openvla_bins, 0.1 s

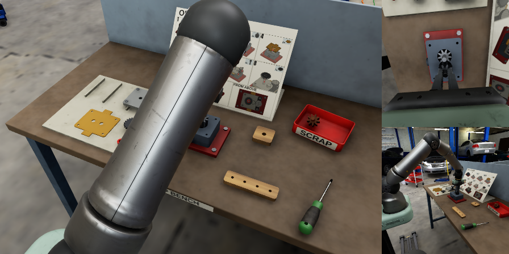R 35 -38 951, -7 68 73, 42 -64 64, 11. Camera 741, -1 -71 -70

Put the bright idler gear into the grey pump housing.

127 128 129 127 129 124 0
